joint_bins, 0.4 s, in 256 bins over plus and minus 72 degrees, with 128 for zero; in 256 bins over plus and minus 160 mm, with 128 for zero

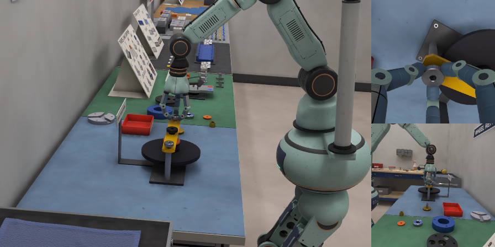R joints -8 23 104 -1 47 -78, 475 70 1000, 1 0 -100, 5 100 0, 24, tips 0 -20 146, 17 10 146, -17 10 146. Torso joints 301. Base. Camera 353 1841 1648, 4 -93 -36, -100 -7 6

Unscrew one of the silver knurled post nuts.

128 128 128 128 128 45 16 128 128 128 128 128 128 128 128 128 128 128 128 128
